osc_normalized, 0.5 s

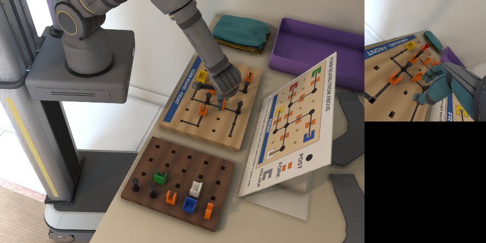R 472 -59 861, 0 0 -100, 37 93 0, 39, tips 12 14 104, 18 65 105, 4 65 106. Base. Camera 304 -762 1573, 4 65 -76, 100 0 6

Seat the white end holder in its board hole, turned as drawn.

[-0.212, -0.671, 0.003, 0.001, -0.008, 0.023, 0.03, 0.000, 0.000, 0.000, 0.000, 0.000, 0.000, 0.000, 0.000, 0.000, 0.000, 0.000, 0.000]
